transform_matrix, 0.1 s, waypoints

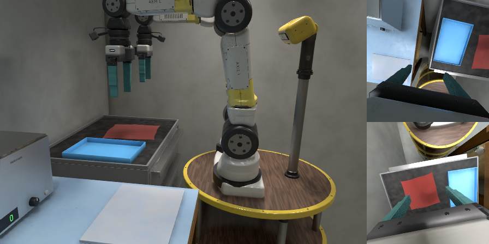R 500 -174 279, 0 0 -100, -6 100 0, 107. L 476 202 279, 0 0 -100, -5 -100 0, 97. Camera 134 1122 435, 14 -96 -26, -99 -15 2
right matrix: -0.998 -0.058 -0.003 0.500 -0.058 0.998 -0.001 -0.174 0.003 -0.001 -1.000 0.279; gripper: 0.107
left matrix: 0.999 -0.051 -0.003 0.476 -0.051 -0.999 0.000 0.202 -0.003 0.000 -1.000 0.279; gripper: 0.097

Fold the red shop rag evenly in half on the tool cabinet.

right matrix: -0.975 -0.222 0.003 0.536 -0.222 0.975 0.001 -0.200 -0.003 0.000 -1.000 0.250; gripper: 0.091
left matrix: 0.980 -0.197 -0.005 0.512 -0.197 -0.980 0.001 0.145 -0.006 0.000 -1.000 0.251; gripper: 0.091
